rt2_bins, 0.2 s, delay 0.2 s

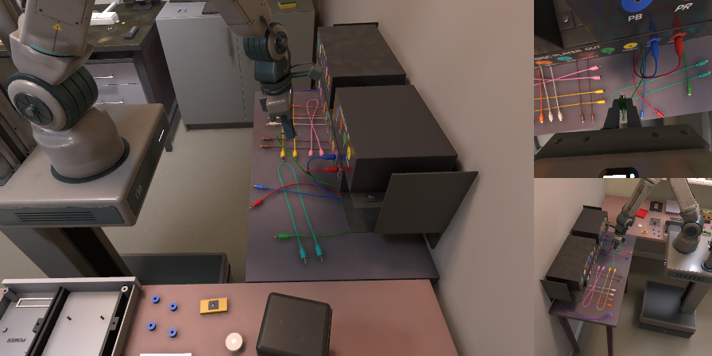R 502 100 951, 22 1 -98, -7 -100 -2, 11. Base. Camera 476 -540 1427, -4 71 -70, 100 1 -4

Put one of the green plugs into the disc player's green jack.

0 129 128 127 128 128 130 255 128 128 128
